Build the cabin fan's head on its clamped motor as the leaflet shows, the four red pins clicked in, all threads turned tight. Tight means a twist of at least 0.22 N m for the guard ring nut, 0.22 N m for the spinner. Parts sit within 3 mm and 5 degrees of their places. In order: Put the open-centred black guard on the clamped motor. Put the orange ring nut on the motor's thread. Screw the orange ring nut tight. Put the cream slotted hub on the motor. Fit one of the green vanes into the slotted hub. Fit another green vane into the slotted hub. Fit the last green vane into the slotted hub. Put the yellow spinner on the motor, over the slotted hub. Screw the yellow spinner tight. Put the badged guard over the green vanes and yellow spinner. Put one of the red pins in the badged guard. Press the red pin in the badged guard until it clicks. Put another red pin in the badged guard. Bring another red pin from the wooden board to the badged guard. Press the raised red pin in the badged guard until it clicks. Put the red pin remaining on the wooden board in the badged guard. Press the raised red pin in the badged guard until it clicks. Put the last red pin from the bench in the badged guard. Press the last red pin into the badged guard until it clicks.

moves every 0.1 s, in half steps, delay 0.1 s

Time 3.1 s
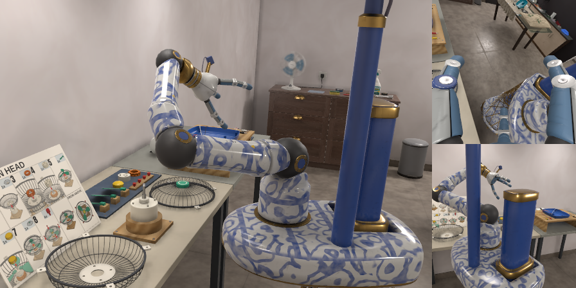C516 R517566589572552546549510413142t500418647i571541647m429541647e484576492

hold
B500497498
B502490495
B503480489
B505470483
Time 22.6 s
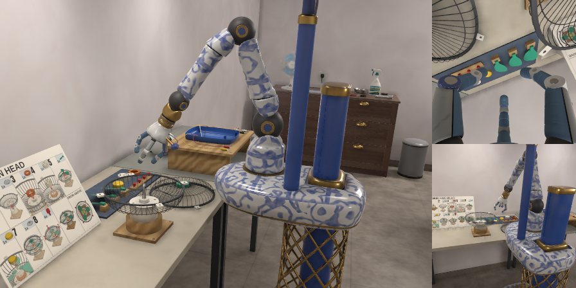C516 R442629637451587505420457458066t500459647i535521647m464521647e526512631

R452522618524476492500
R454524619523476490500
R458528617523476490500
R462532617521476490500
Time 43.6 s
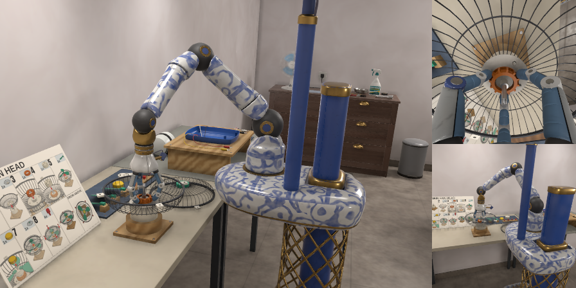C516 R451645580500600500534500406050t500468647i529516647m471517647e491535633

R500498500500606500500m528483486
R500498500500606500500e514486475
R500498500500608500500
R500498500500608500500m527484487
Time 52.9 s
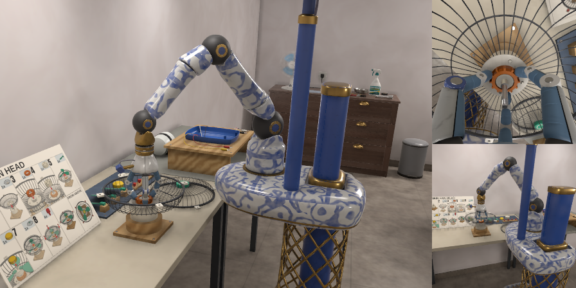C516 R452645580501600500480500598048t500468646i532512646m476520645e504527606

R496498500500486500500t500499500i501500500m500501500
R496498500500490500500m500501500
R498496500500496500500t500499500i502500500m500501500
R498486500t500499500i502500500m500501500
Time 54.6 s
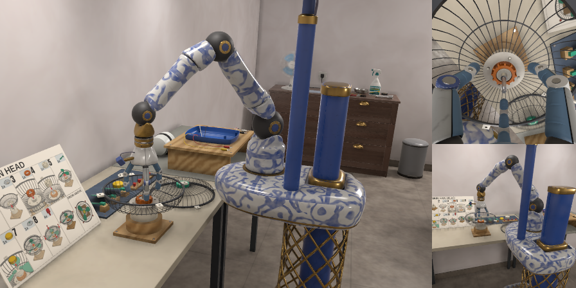C516 R452638580501600500472500596108t500438650i554531650m446531650e507524608

Rt500485497i512507497
Rt500494499
Ri501501499
hold
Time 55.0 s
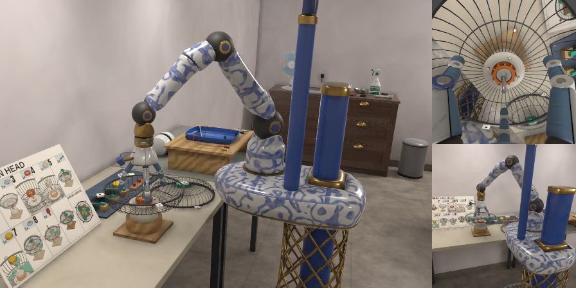C516 R452638580501600500472500596142t500418647i571541647m429541647e507524608

R500496500t500504500i498499500m502499500
R500480500t500513500i494496500m507496500
R500462502i490494500m510494500
R500450502t500510499i491495499m509494499
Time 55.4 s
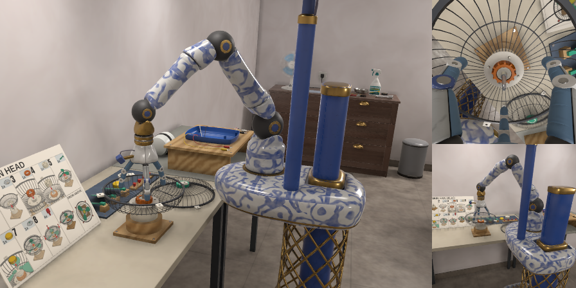C516 R452636580501600500472500596135t500426647i566538647m434539647e508523609

R498448504500500502500t500506499i491495499m509495499
R492452525497500512500t500505500i491495500m509495500
R484462553492498525500t500505500i490494500m510494500
R474478588487496541500t500505500i489494500m511494500
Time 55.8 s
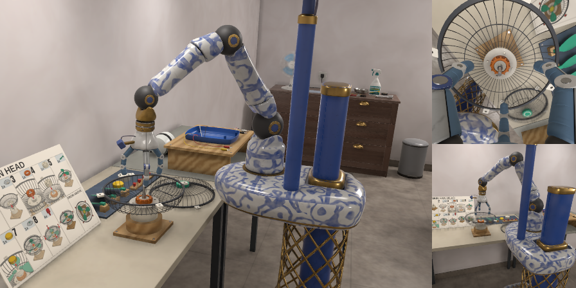C516 R450625583494600498471500596112t500435646i555532647m445532647e514519612

R466492611488496555500t500506500i490494500m510494500
R464502619496496552500t500507500i490494500m510494500
R462508619505496542500t500508500i490494498m510494498
R458512619512498525500t500509500i490494494m510494494
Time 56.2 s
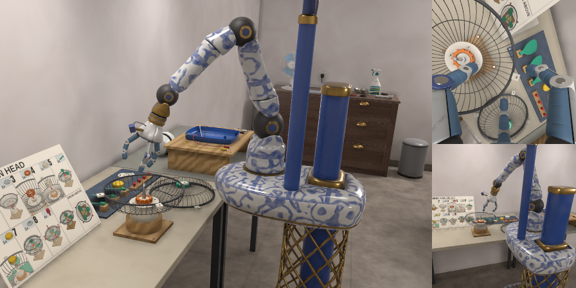C516 R442624606460591492469495595088t500443646i543525647m457525647e525512623

R456516621517498511500t500509500i496498498m504498498
R456520619518498503500t500508500i496498496m504498496
R456524617518498499500t500511495
R458528617516498499500t500502500i496497498m504497498
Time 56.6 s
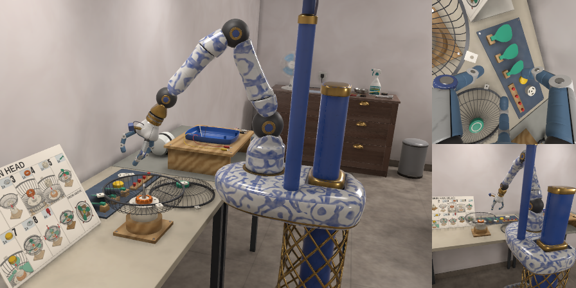C516 R433628632453588501468482593069t500454646i535520642m465520642e520514630

R458532617516498499500t500511499i487492495m513492495
R458536615516498499500t500503496i500500499m500500499
R458540613514498497500t500508497i494497498m506497498
R460546611509498487500t500497499i506504501m494504501
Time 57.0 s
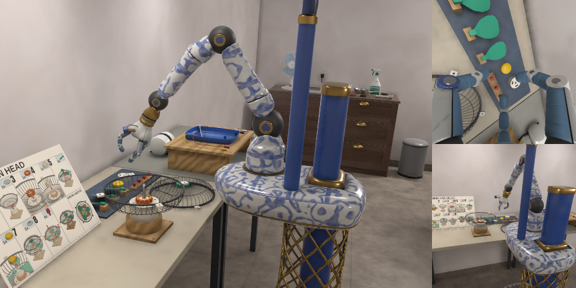C516 R424635657455589510466473590052t500463643i528516639m472516639e510520639

R459554609504496478500t500499498e441568572
R459564599497496462500t500498498i505503501m495503501e429594581
R462572591490496447500
R471572568486496449500
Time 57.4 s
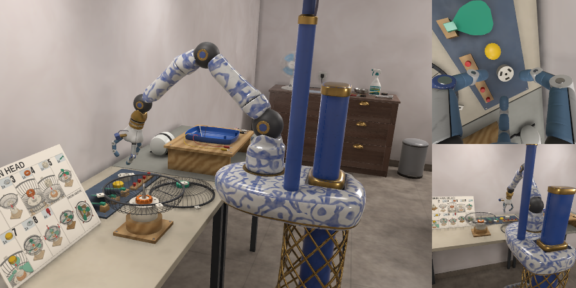C516 R416647679475597509457481588060t500462640i532519640m468519640e496535654

R481566541487498463500
R491548521492500478500
R497528508497500490500
R500514502
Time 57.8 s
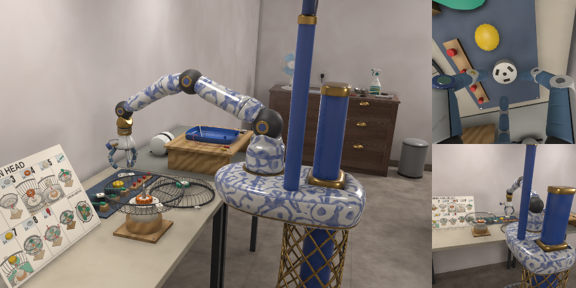C516 R413660687500600500453500589060t500462640i533519640m467519640e483561663

R500506500
hold
hold
hold
hold
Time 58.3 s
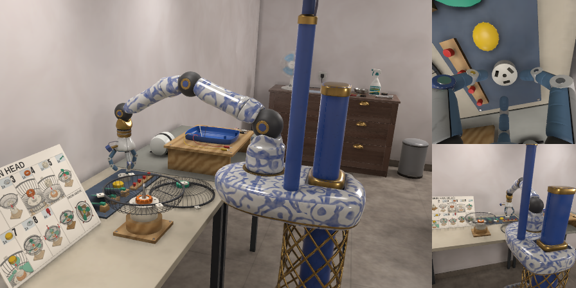C516 R413661687501600500453500588060t500462640i533519640m467519640e482564664

R498522498
R496542496t500502498i498499497m502499497
R496544496498500500500t500506494i496498494m504497494
R498530498t500506493i496498494
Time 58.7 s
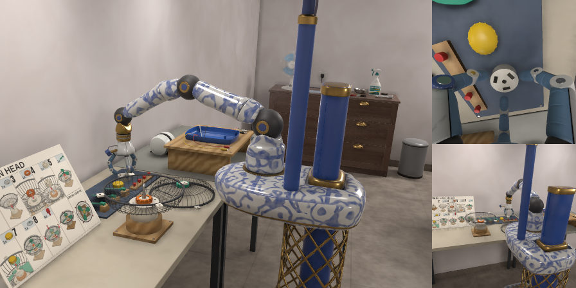C516 R412667687501600500453500588058t500463639i532518638m468518639e481567664

R500516500500500502500t500503495i496498495m504498495
Rt500500499i496497498m504498498
Rt500500504i497498499
Rt500505503i490494497m510494497
